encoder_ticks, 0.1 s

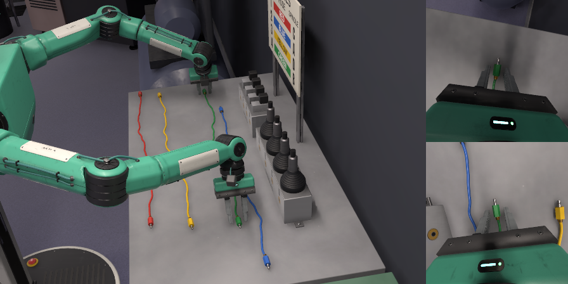R joints 84 33 -97 64 -107 89 -57, 737 -345 15, 0 -34 -94, -100 -1 1, 32. L joints 94 37 -118 62 87 -77 117, 736 435 15, 0 34 -94, 100 -1 0, 31. Torso joints 606. Base. Camera 599 -1456 1035, 7 83 -56, 99 -13 -8
3006,2421,939,2781,836,3063,1400,32,3120,2464,701,2755,3033,1169,3375,31,606,0,0,2048

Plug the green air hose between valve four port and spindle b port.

3006,2420,939,2778,836,3063,1398,32,3117,2461,702,2752,3036,1170,3373,32,605,0,0,2048
